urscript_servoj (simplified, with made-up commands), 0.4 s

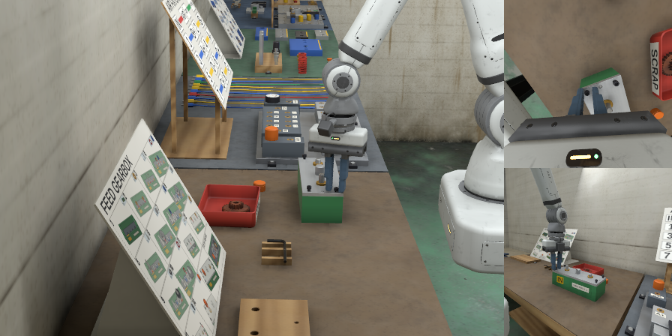R joints -6 14 139 0 28 -72, 396 34 81, 0 0 -100, 98 -21 0, 16. Torso joints 525. Base. Camera 408 1660 672, 9 -94 -33, -99 -10 1
servoj([-0.1003, 0.2387, 2.4188, 0.0006, 0.4819, -1.2608])
rq_move(219)
set_torso([0.525])
set_base([0.000, 0.000, 0.0000])

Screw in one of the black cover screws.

servoj([-0.1008, 0.2419, 2.4170, 0.0018, 0.4833, -2.2285])
